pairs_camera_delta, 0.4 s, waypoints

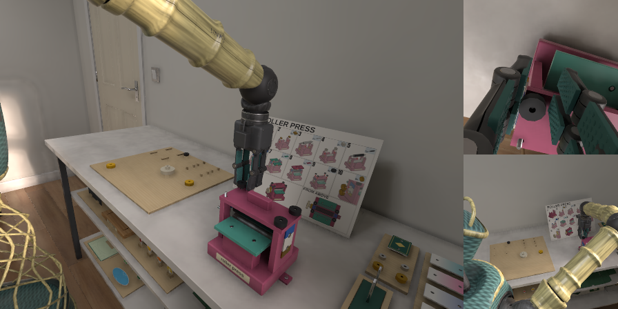R 42 61 624, -7 93 35, 74 29 -61, 29. Base. Camera 442, 7 -93 -35

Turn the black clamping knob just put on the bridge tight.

position x=-23 y=+4 z=-16 rotation rx=+0.0 ry=+0.1 rz=-0.3 | base forward=+0 left=+0 turn_left=-0.1
